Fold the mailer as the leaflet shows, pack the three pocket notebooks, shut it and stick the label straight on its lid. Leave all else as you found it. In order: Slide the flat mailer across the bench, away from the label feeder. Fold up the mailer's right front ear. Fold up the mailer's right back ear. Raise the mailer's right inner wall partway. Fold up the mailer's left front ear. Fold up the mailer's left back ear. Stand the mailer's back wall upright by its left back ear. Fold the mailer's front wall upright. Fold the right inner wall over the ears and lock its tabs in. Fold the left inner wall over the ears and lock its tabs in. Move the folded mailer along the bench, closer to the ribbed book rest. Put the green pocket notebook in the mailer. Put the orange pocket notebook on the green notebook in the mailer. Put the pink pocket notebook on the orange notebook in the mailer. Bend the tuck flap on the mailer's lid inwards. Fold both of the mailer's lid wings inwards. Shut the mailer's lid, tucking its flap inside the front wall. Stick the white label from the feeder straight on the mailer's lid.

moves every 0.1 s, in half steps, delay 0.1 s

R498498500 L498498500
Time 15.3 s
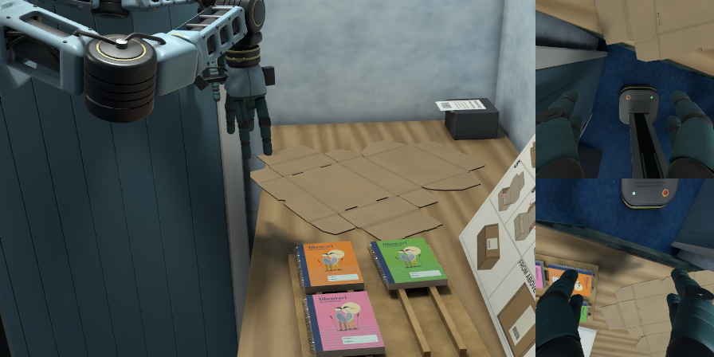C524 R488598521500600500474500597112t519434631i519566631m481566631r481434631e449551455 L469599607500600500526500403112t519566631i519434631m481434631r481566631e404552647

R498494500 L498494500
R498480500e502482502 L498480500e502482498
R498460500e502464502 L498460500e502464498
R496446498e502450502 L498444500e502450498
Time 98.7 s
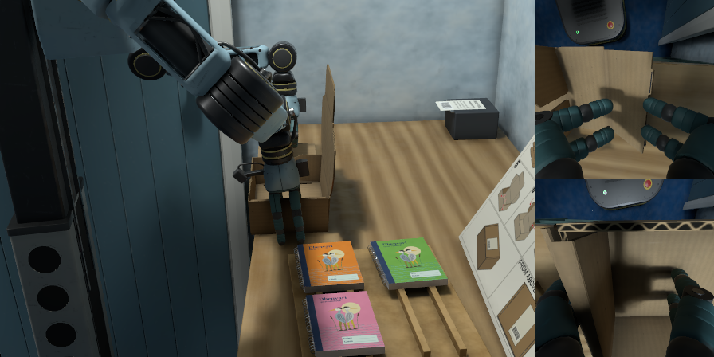C524 R505647531513599501502498600112t519435631i519565631m481566631r481434631e488563460 L506639609500599487502513599028t519526611i519481608m481482608r481526611e430580617

L497482454480502501500t500499500i500496502m500496502r500497499
L498494502476502502500i500497502m500497502r500498500
L499506550472500502500t500501501i500497502m500497502r500500501
L501516576472500502500t500502501i500497501m500497501
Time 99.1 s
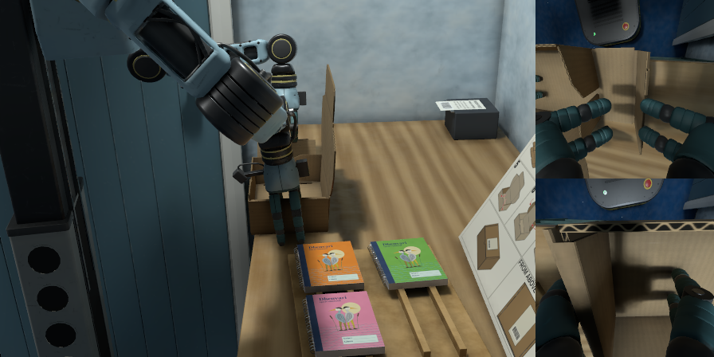C524 R505647531513599501502499600112t519435632i519566631m481566631r481434631e488563461 L506634601500597476503524597029t519523609i519478609m481478609r481524609e430581616

L501528576474500500500t500502501i500496501m500496501r500503501
Rt500500499 L500546560480500499500t500502501i500497501
L500558536482500499500
L499562512484500501500
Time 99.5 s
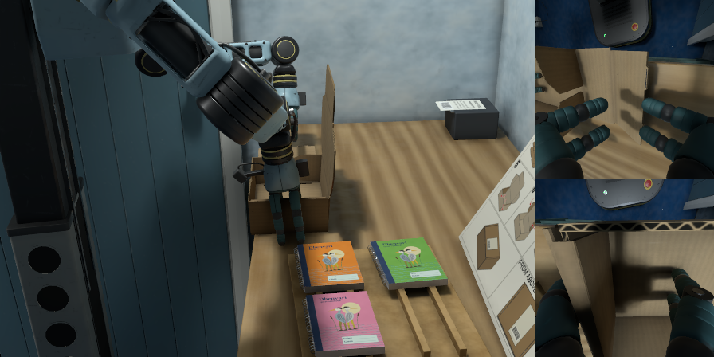C524 R505647531513599501502499600112t519435632i519566631m481566631r481434631e488563460 L506639613499592460503540592035t519526611i519475610m481475610r481525610e432579621

L497550488488500501500
L497526462492500501500
L498504444494500498500
L498488436496498498500e486514469
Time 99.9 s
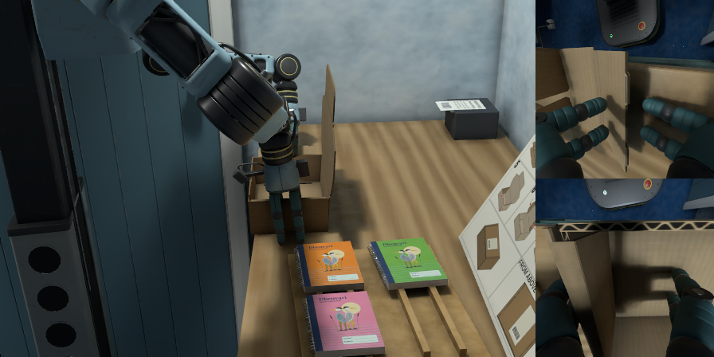C524 R505647531513599501502498600112t519435631i519566631m481566631r481434631e488563460 L506648613498588452503548588036t519526611i519474611m481474610r481526611e436579619

Rt500499500 L498472438496498500500
L498450448
L499434454498500498500
L497428454500500496500
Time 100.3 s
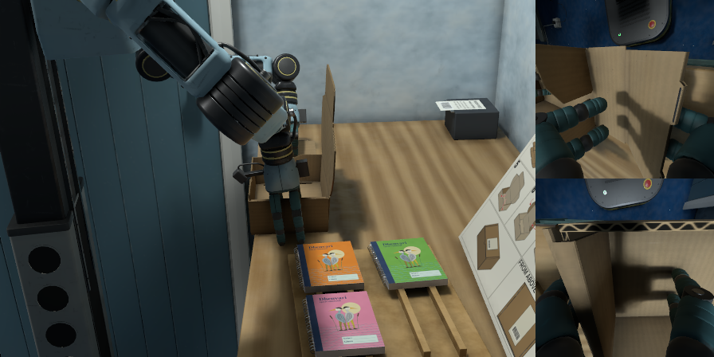C524 R505647531513599501502498600112t519434631i519566631m481566631r481434631e488563460 L506643602499587450502550587036t519526611i519474611m481474610r481526611e433581615

L496430448500498494500
L498436440497496492500
Rt500500501 L499446432497494490500
L499458424497494490500t500500499
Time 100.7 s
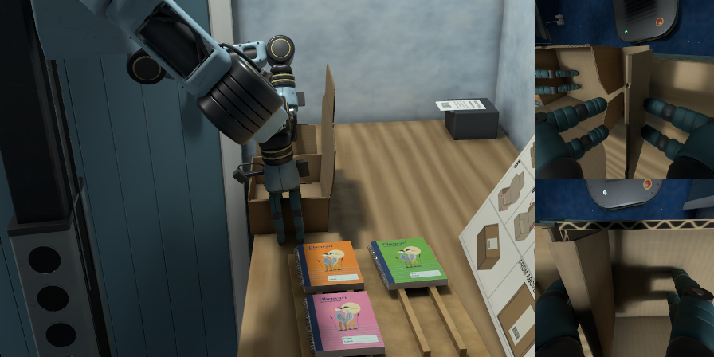C524 R505647531513599502502498600112t519434631i519566631m481566631r481434631e488563460 L506631593503587451503549587037t519527611i519474611m481474610r481527611e428582613

L496470418499494490500e477510459
Ri500494502 L498482414499494490500e479510453
L498494446
L500502504500500500500
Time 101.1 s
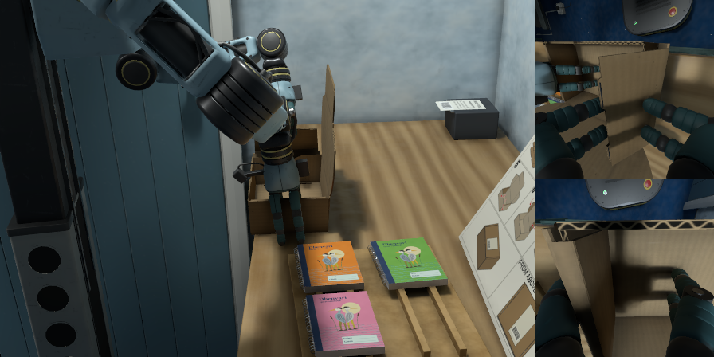C524 R505647531513599501502499600112t519434632i519566631m481566631r481434631e488563461 L505625578510586451503549587036t519526610i519474611m481474610r481526611e424584606

Rt500501499 L500512558502502504500
L502518588502504506500
L501524598504504506500t500501501
L503526600506502502500
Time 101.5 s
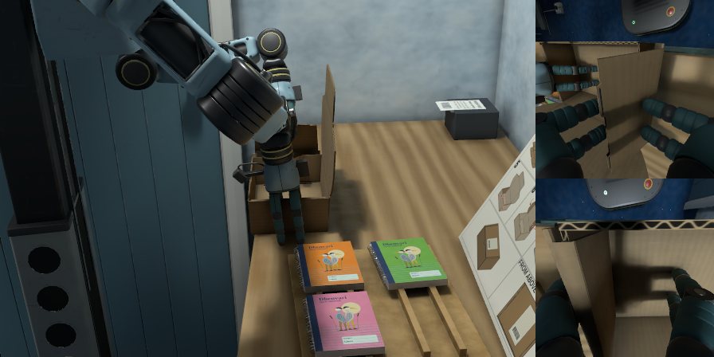C524 R505647531513599501502499600112t519434631i519566631m481566631r481434631e488563461 L505626584509587452503548587036t519526610i519474611m481474611r481526611e424583609

L502506590512498497500e500490530
L501466568517496491500
L499442542521494487500
L499440522519494487500
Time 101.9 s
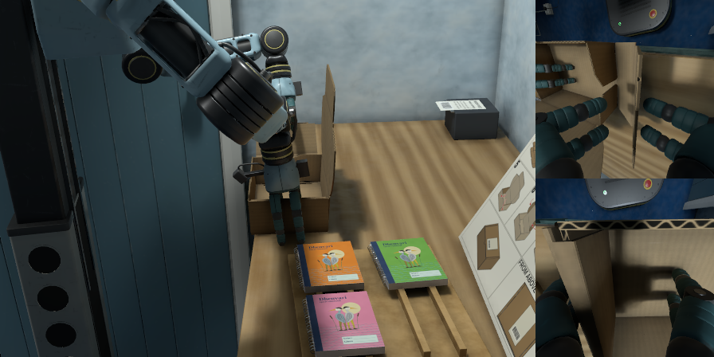C524 R505647531513599501502498600112t519434631i519566631m481566631r481434631e488563460 L506627600510590457503543590037t519527611i519474611m481474611r481526611e425581615

L501458510513496491500
Ri500493503 L500476504
Rt500500501 L500492500
hold
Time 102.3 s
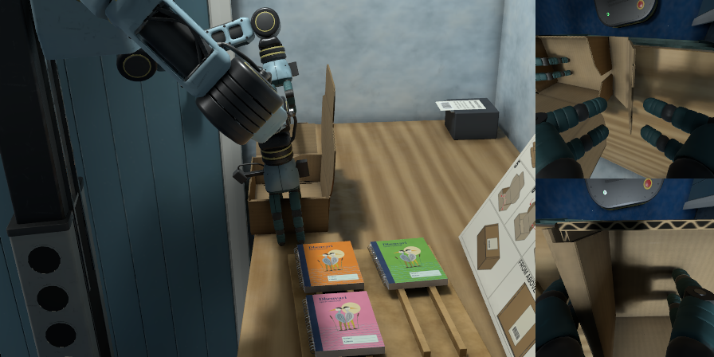C524 R505647531513599501502498600112t519434631i519566631m481566631r481434631e488563461 L506618603517593466503534594037t519527611i519474611m481474611r481526611e422581617

hold
hold
L500504524502498496500
L502508554503496490500
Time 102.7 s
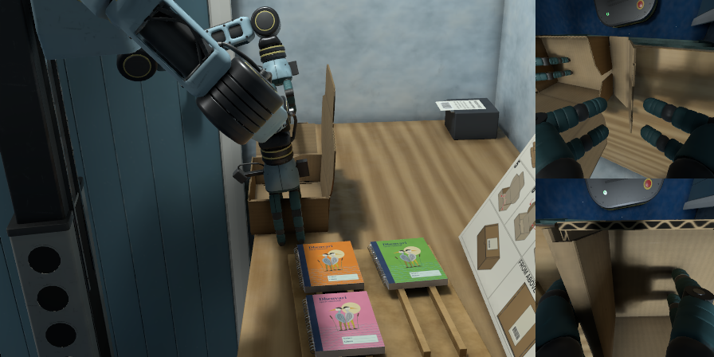C524 R505647531513599501502499600112t519434631i519566631m481566631r481434631e488563461 L506618603517592466503534594037t519527611i519474611m481474611r481526611e422581617

L500520584503494484500e475494516
L501536596503494484500e479494513
Rt500501500 L499568570498498496500e499498508
L500594528493504511500e524500502
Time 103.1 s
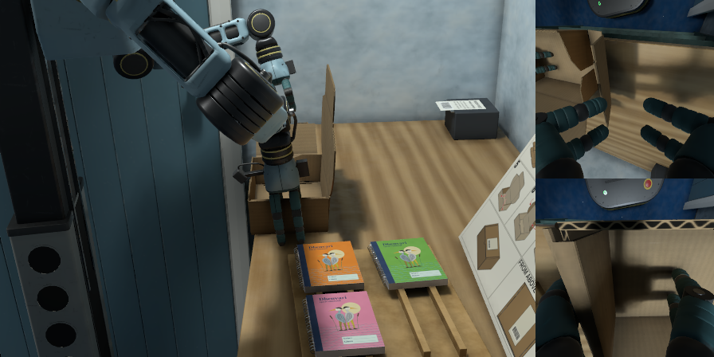C524 R505647531513599501502499600112t519434631i519566631m481566631r481434631e488563460 L507621616525591467503533594037t519527611i519474611m481474611r481526611e419580619

L499588486485506517500
L499564460479506517500
L496532444475506516500
L496512438473506514500
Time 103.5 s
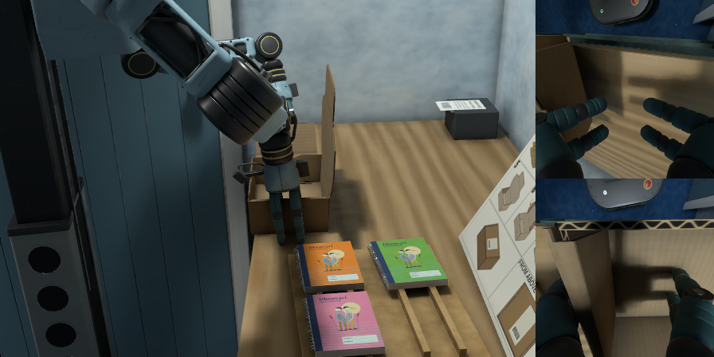C524 R505647531513599501502498600112t518434631i519566631m481566631r481434631e488563460 L507636617517590459503541591037t519527611i519474611m481474611r481526611e424580619

L496498434473506510500
L498492434472504508500
L498486434474504506500
L498482436476502504500
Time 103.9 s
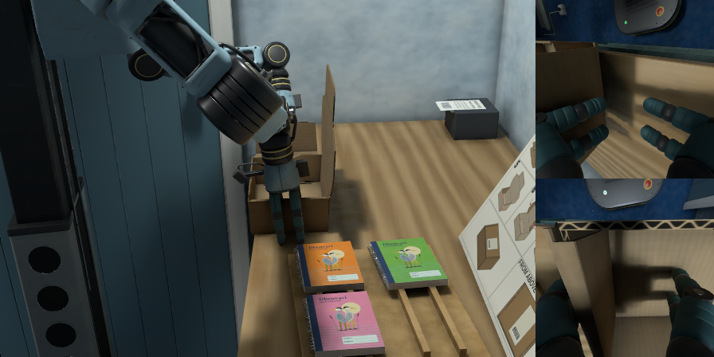C524 R505647531513599501502498600112t518434631i519566631m481566631r481434631e488563460 L506637605509582444502556583037t519527611i519474611m481474611r481526611e428581616

L498480436478500501500
L498482436482500499500
L498484436486500499500i500499500e496510466
L498490436490500501500
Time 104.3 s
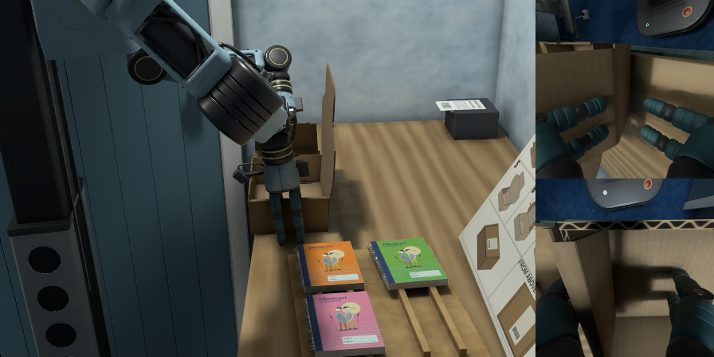C524 R505647531513599501502498600112t518434631i519566631m481566631r481434631e488563460 L506634593507574433502567574036t519527611i519474610m481474611r481526611e428582612

L498496440494500500500i500498501
Ri500492503 L498504446
L499508460508500499500
L498508472520500499500
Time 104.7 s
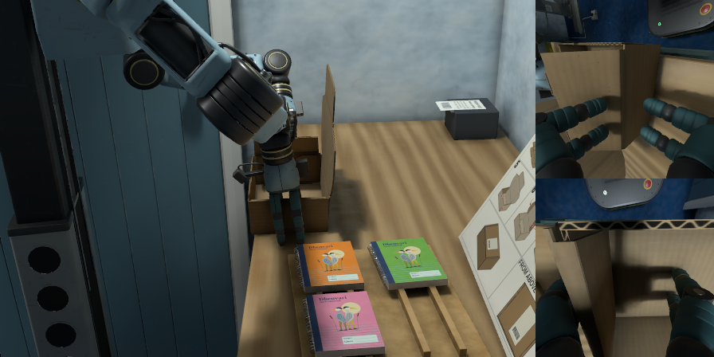C524 R505647531513599501502498600112t518434631i519566631m481566631r481434631e488563460 L505632582507571430502570571036t519527611i519474610m481474611r481526611e427584607

L499510482532500498500
L499510490540500499500i500497502
L500510494544500499500
L500512496544500499500
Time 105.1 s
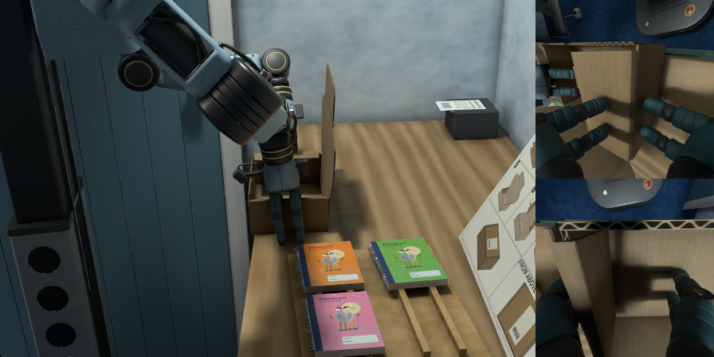C524 R505647531513599501502498600112t518434631i519566631m481566631r481434631e488563460 L505634579507582443502557582036t519527611i519474610m481474611r481526611e425584605

L500516498544500497500e497502490
L500518500546500497500
L500522502546500497500
L500524506544498499500
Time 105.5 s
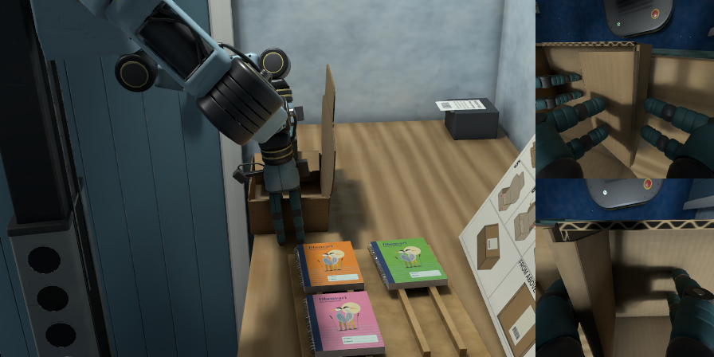C524 R505647531513599501502498600112t518434631i519566631m481566631r481434631e488563460 L505637579508594467503533594037t519527611i519473611m481474611r481526611e425584604

L499528508538500501500
L499530512532500504500
L499534512524500504500
L499536512519500507500
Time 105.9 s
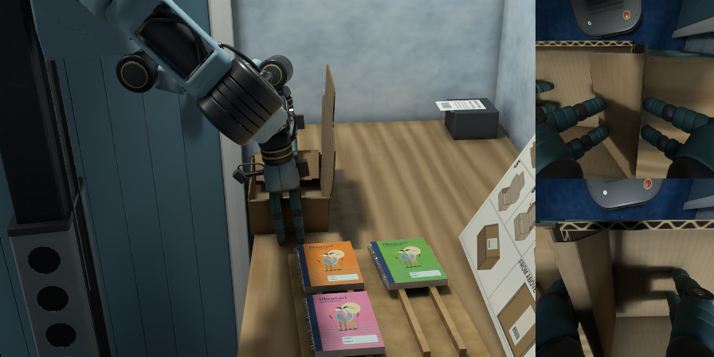C524 R505647531513599501502498600112t518434631i519566631m481566631r481434631e488563461 L505642580507599491503508600038t519527611i519473611m481474611r481526611e427584603

L499534508511500509500i500499500
L498530504505500510500
L498522504503500508500
Ri500491503 Lm500499501
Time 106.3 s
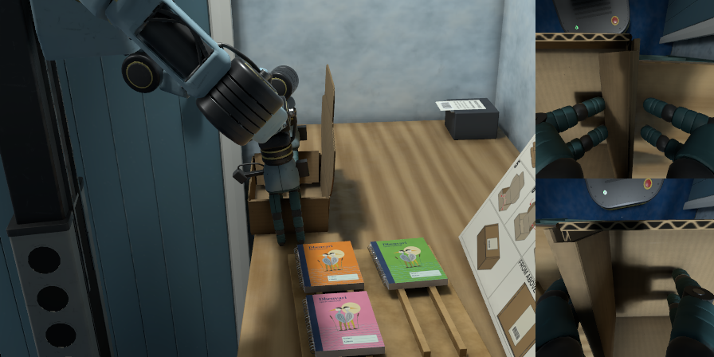C524 R505647531513599501502498600112t518434631i519567631m481566631r481434631e488563461 L505647582502600500502500600038t519527611i519473611m481474610r481526611e431584602

Li500499500
hold
hold
L498504504496500500500t500490498i500499500m500501500r500490498
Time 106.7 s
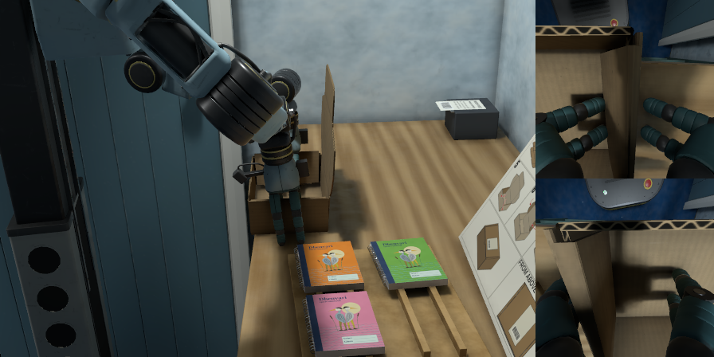C524 R505647531513599501502499600112t518434631i519567631m481566631r481434631e488563461 L505649582500600500503500600038t519527611i519473611m481474611r481526611e432584602

Ri500490503 L500504504492500501500i500500501m500501500
L500504504490500501500t500492498i500500501m500501500r500491498
L498502504488500501500i500501500r500497499
L498500504484500501500t500497498i500508497m500507497r500495497
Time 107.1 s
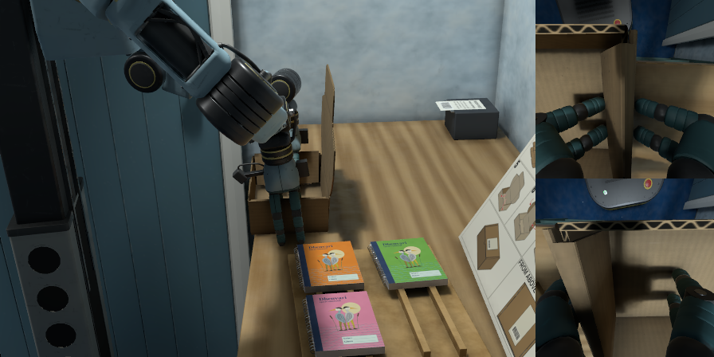C524 R505647531513599501502499600112t518434631i519567631m481566631r481434631e488563461 L505649582500600496503504600028t519517609i519473612m481474611r481517609e432584602

Ri500490504 L498500502482500501500t500493494i500517490m500516491r500489491
L498500504480500499500t500488490i500525483m500524483r500482485
L500498504480500499500i500523483m500522483r500484485
Rt501501501 L500494502482500499500t500493494i500515490m500514490r500488490
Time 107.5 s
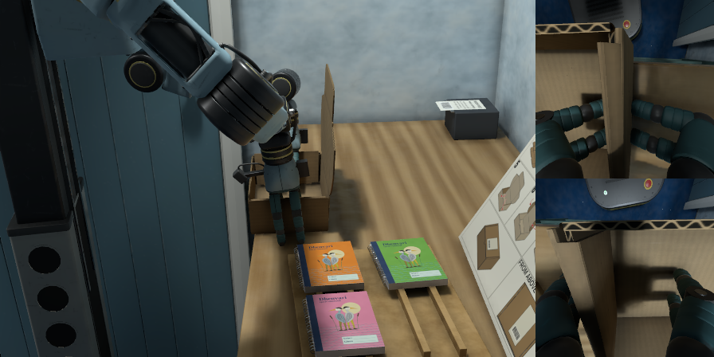C524 R505647531513599501502499600112t518434631i519568630m481566631r481434631e488563461 L505650582499599486502514599012t519511605i519483608m481483607r481511604e431584603

Ri500488505 L500490500484500499500t500498498i500507496m500507496r500494497
L500492500488500499500t500501500i500502499m500502499r500498501
Ri500487504 L500494500492500499500t500503501i500499500m500499500r500502503
Rt500502500i500487504 Lt500504502i500497500m500497500r500503503
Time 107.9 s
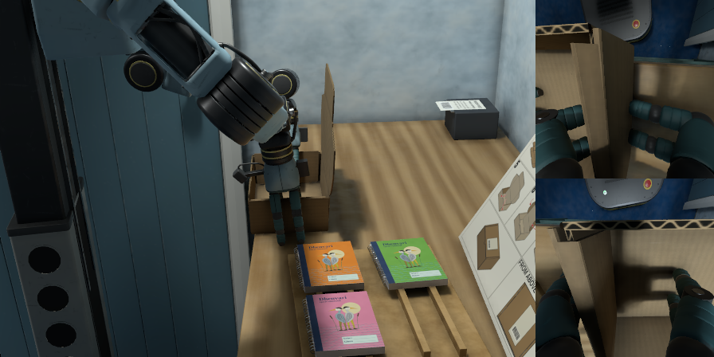C524 R505647531513599501502498600112t519433631i519567631m481566631r481434631e488563460 L505649582499597477502523597011t519511606i519483609m481484608r481511605e430584604

Lt500503501i500496500m500496500r500503501
Ri500487504 Li500499499m500499499
Lt500499499i500503497m500503497r500498497
Lt500496498i500509495m500509495r500493495
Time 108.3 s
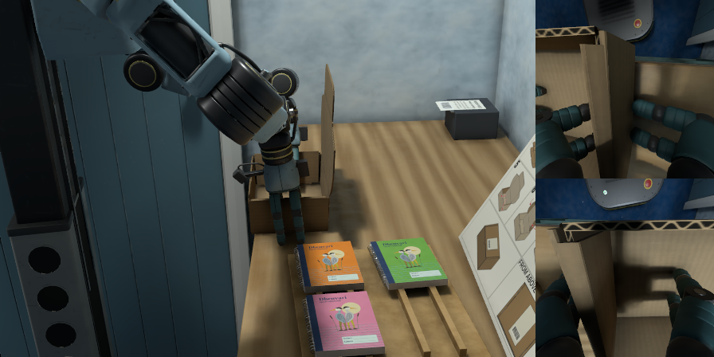C524 R505647531513599501502499600112t519434631i519568630m481566631r481434631e488563461 L505648582500597476502524597019t519514607i519479610m481479609r481514607e430584604

Rt500502501i500486505 Lt500494496i500512493m500512493r500491493
Ri500485505 Lt500496497i500510494m500510494
Lt500493497i500509493m500509494r500490496
L500496500498500500500t500495499i500504496m500505497r500493499
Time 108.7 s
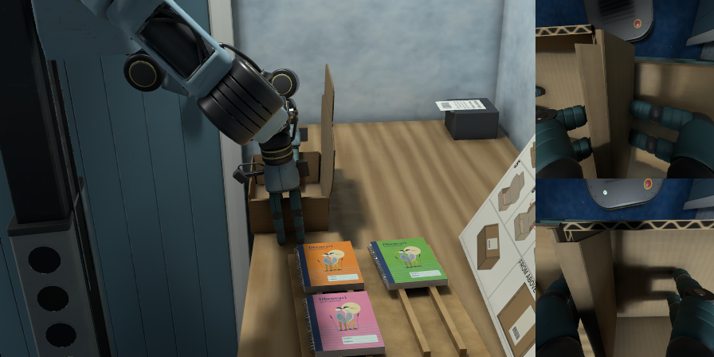C524 R505647531513599501502499600112t519433631i519567631m481566631r481434631e488563461 L505649582500597476502524597010t519511605i519484608m481485607r481510604e430584604

Ri500485505 L500496500494502500500t500497500i500501497m500502498r500496500
L500496500488502501500t500500501i500500499m500500499r500499501
Ri500485505 L500496500480500501500t500501501i500499499m500499499r500500501
Rt499503501 L500496502474500500500i500498500r500501502
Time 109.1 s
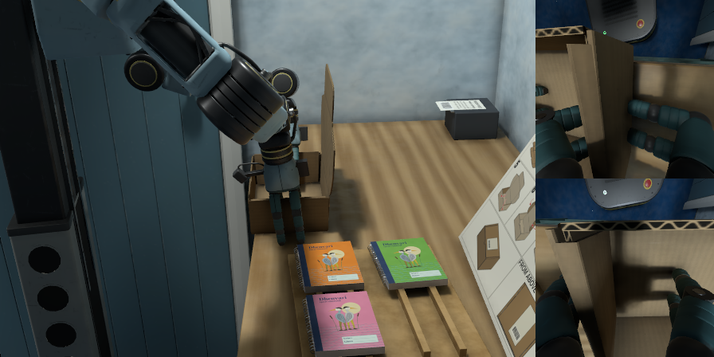C524 R505647531513599501502499600112t519434631i519567631m481566631r481434631e488563461 L505649582499596472503528596012t519510607i519482608m481482608r481510606e430584605

L498496504472500500500t500501502m500499500
Ri500484505 L498498504474500500500t500501501i500499500r500502501e502500500
L498502504482500501500t500501501r500502501
Rt500502501 L500510504i500500499m500500499r500502501
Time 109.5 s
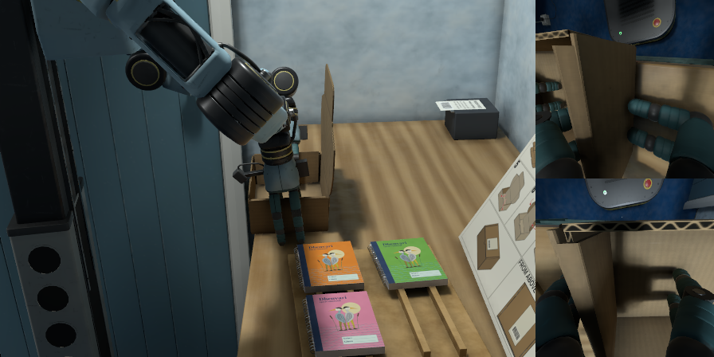C524 R505647531513599501502499600112t518434631i519567631m481566631r481434631e488563461 L505648582499590457503543590016t519511608i519478609m481479609r481511607e430584606

Ri500483505 L498514504t500504501i500508500m500507500r500504502
L498518506i500509500m500508500
L499518508504500500500i500510500m500509500
R500512496t501502501 L499520512510500499500i500509498m500508498
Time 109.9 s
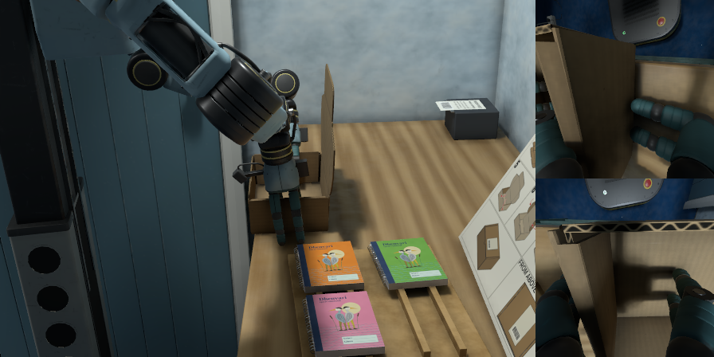C524 R505647531513599501502499600112t518434631i519567631m481566631r481434631e488563461 L505649581499589455503545589016t519514609i519482610m481482610r481514609e431584605

Ri500482505 L497522514514500501500i500508498
L497524516518500503500
L497526516518500503500
Ri500481505 L497528516518500501500i500506497
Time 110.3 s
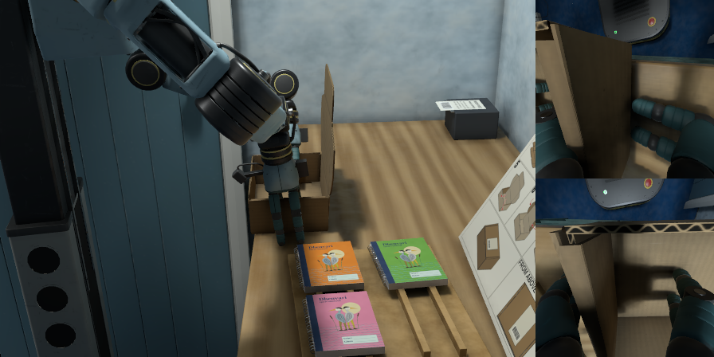C524 R505647531513599501502499600112t518435632i519568630m481566631r481434631e488563461 L505650582499593464503536593014t519515609i519485611m481485610r481515609e431584605

Rt501501500 L497526516514500501500
Lm500505497
Ri500480506 Li500507496
Rt501500500
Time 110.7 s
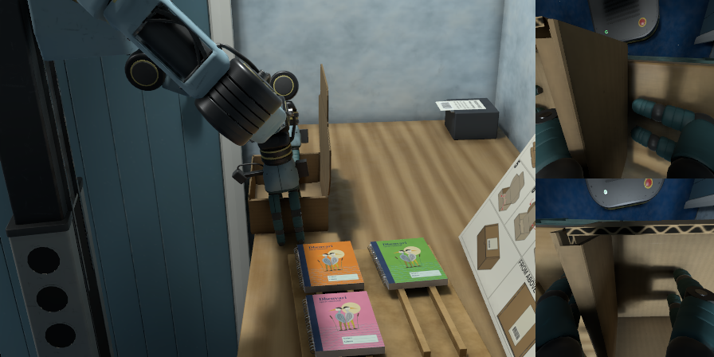C524 R505647531514599501502499600112t518435631i519568630m481566631r481434631e488564461 L505651583500596470503530595015t519515609i519484611m481484610r481515609e431584605

Ri500479506 Li500507496m500506497
Li500507495
R500498500 L497516510502498502500
R498478502i500478506 L496504506506498502500m500506496
R498462504494500498500 L496496504508500501500i500508495
R498452506t500499500i500487503 L498484498508500499500
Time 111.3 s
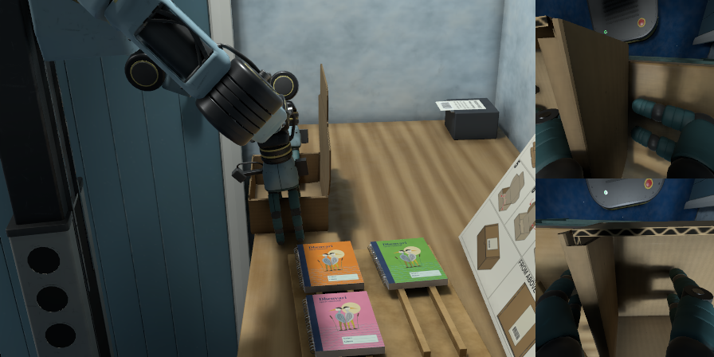C524 R505646531513599500502500600108t519435631i519559633m481566631r481434631e489563461 L505651583499596472502528596013t519515609i519486609m481486609r481515609e431584605

R496460504t499499500i500508498 L496480494i500502499m500498501
Ri500516496e510488501 Li500500499m500497502
Ri500517495 Li500499500m500496502
Li500498501
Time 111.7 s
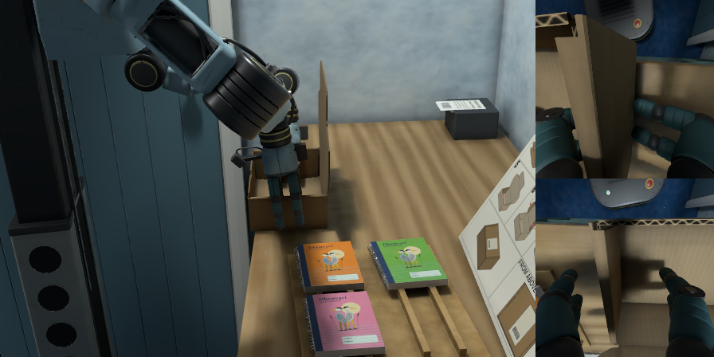C524 R505639532514599498502502600105t519434631i519555635m481566631r481434631e490561460 L505649583500597476502524597009t519515609i519490607m481488608r481515609e430584605

L500500500i500498501
Li500498501
R498500500500502500500 Li500498501
Lt500498500i500501502m500502501r500497500
